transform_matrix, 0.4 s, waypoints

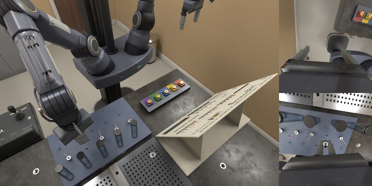R 433 -451 104, 0 0 -100, 10 -99 0, 15. L 311 300 239, 0 0 -100, 0 -100 0, 110. Base. Camera 762 -464 664, -48 43 -77, 67 74 0
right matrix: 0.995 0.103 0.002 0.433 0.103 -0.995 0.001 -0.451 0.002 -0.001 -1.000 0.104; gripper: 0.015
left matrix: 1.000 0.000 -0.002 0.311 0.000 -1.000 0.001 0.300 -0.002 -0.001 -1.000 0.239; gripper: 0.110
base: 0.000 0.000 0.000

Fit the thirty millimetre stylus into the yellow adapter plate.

right matrix: 0.922 0.387 0.002 0.435 0.387 -0.922 0.001 -0.406 0.003 0.000 -1.000 0.163; gripper: 0.000
left matrix: 1.000 0.000 -0.001 0.311 0.000 -1.000 0.001 0.300 -0.001 -0.001 -1.000 0.239
